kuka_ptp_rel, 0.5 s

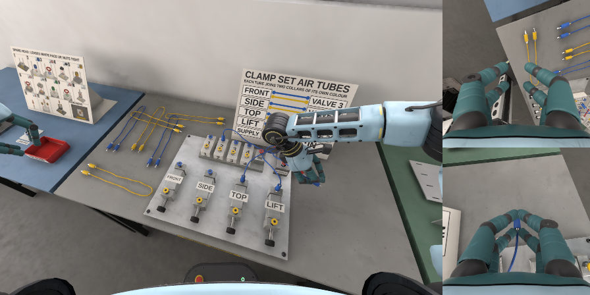R joints 98 38 -122 104 -92 108 89, 383 -299 128, -29 -66 -69, -91 41 -1, 0, tips 19 -3 132, 19 8 133, -19 10 133, -19 -6 133. L joints 96 76 -88 67 -86 103 -43, 442 548 234, -8 -12 -99, 83 -56 0, 25, tips 19 20 131, 19 -20 131, -19 -20 131, -19 20 131. Torso joints 757. Base. Head -1 52. Camera 129 1 610, 62 -1 -79, -1 -100 0

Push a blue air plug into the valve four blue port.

R: PTP_REL {A1 6.25, A2 5.93, A3 7.53, A4 2.57, A5 1.51, A6 -9.55, A7 -15.13}
L: PTP_REL {A1 -0.07, A2 -0.12, A3 0.04, A4 -0.21, A5 -0.02, A6 -0.01, A7 -0.08}
